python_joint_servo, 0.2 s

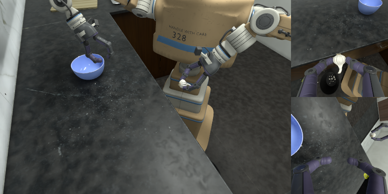R joints 141 44 -122 84 -69 56 49, 430 -270 993, 0 53 -85, 0 85 53, 36, tips 0 -27 130, 0 26 131. L joints 109 32 -79 128 -63 -3 -139, 374 32 930, 28 -59 -76, -87 -48 5, 29, tips 0 23 146, 0 -23 146. Torso joints 348. Camera 900 97 1401, -63 -27 -73, -38 92 -2
right.servo_j([2.461, 0.772, -2.137, 1.473, -1.213, 0.981, 0.849])
right.gripper.move(0.036)
right.move_thumb(0.000, -0.027, 0.130)
right.move_index(0.000, 0.026, 0.131)
left.servo_j([1.904, 0.558, -1.386, 2.232, -1.096, -0.051, -2.420])
left.gripper.move(0.029)
left.move_thumb(0.000, 0.023, 0.146)
left.move_index(0.000, -0.023, 0.146)
torso.move(0.348)

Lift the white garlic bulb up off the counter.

right.servo_j([2.462, 0.774, -2.136, 1.474, -1.214, 0.981, 0.849])
right.gripper.move(0.037)
left.servo_j([1.875, 0.392, -1.415, 2.024, -1.066, -0.105, -2.512])
left.gripper.move(0.014)
left.move_thumb(0.000, 0.017, 0.145)
left.move_index(0.000, -0.013, 0.143)
